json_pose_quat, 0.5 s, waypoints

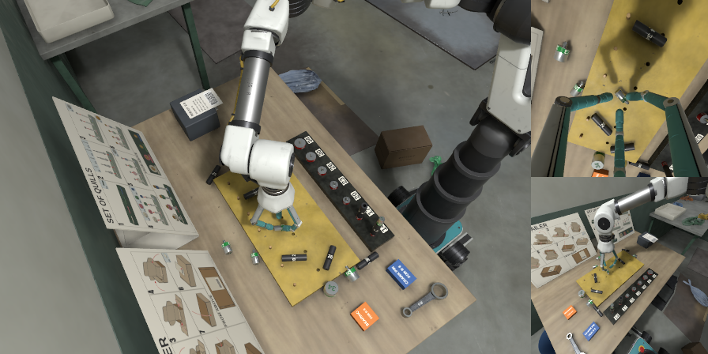R 558 -170 65, -1 3 -100, -99 16 1, 28, tips 0 -20 200, 18 10 200, -17 10 200. Base. Camera 765 130 946, -25 -43 -87, -82 57 -4
{"arm": {"position": [0.558, -0.170, 0.065], "rotation": [0.006, -0.646, 0.763, 0.013], "gripper": 0.028, "thumb": [0.000, -0.020, 0.200], "index": [0.018, 0.010, 0.200], "middle": [-0.017, 0.010, 0.200]}, "base": [0.000, 0.000, 0.000]}

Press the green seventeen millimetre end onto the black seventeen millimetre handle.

{"arm": {"position": [0.558, -0.172, 0.052], "rotation": [-0.002, -0.502, 0.865, 0.000], "index": [0.017, 0.010, 0.200]}}
